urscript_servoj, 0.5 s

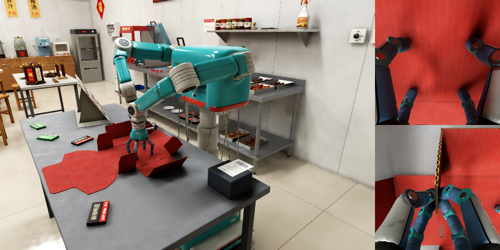R joints 98 34 -113 99 114 -56 23, 372 -110 76, -24 -1 -97, 68 72 -17, 2, tips 0 -7 123, 9 0 123, 0 8 122, -8 0 122. L joints 87 22 -106 79 95 -56 29, 456 55 15, 1 -1 -100, -72 69 -1, 93, tips 0 53 123, 53 0 124, 0 -53 123, -54 0 123. Torso joints 474. Base. Camera 882 1049 547, -54 -77 -35, -82 58 -1
servoj([1.7171, 0.5874, -1.9738, 1.7236, 1.9947, -0.9733, 0.3973]) # right
rq_move(252) # right
set_thumb([0.000, -0.007, 0.123]) # right
set_index([0.009, 0.000, 0.123]) # right
set_middle([0.000, 0.008, 0.122]) # right
set_ring([-0.008, 0.000, 0.122]) # right
servoj([1.5243, 0.3817, -1.8456, 1.3763, 1.6533, -0.9843, 0.5034]) # left
rq_move(67) # left
set_thumb([0.000, 0.053, 0.123]) # left
set_index([0.053, 0.000, 0.124]) # left
set_middle([0.000, -0.053, 0.123]) # left
set_ring([-0.054, 0.000, 0.123]) # left
set_torso([0.474])
set_base([0.000, 0.000, 0.0000])

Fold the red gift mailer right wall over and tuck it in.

servoj([1.5739, 0.4909, -1.9065, 1.3708, 2.1392, -1.1814, 0.1257]) # right
rq_move(255) # right
set_thumb([0.000, 0.009, 0.113]) # right
set_index([-0.013, 0.000, 0.108]) # right
set_middle([0.000, -0.012, 0.109]) # right
set_ring([0.013, 0.000, 0.108]) # right
servoj([1.5176, 0.3668, -1.8588, 1.3668, 1.6397, -0.9823, 0.5137]) # left
rq_move(66) # left
set_index([0.057, 0.000, 0.124]) # left
set_middle([0.000, -0.053, 0.124]) # left
